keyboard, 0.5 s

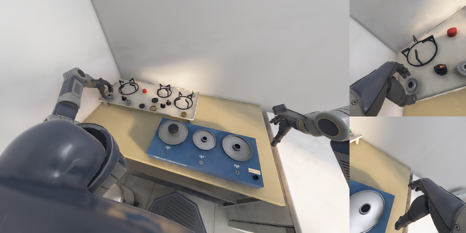R 402 402 254, 0 100 0, 47 0 88, 96, tips 15 -12 123, 21 106 124, 4 106 125, -13 107 122, -28 104 102. L -453 512 626, 0 100 3, -10 3 -99, 55, tips 15 -11 124, 24 -82 126, 6 -82 125, -10 -40 66, -22 -40 59. Base. Head 28 50. Camera 611, 0 77 64, 100 0 0

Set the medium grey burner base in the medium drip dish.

L> f12 x18 thumb 0 -6 0 index 0 9 0 middle 0 8 0
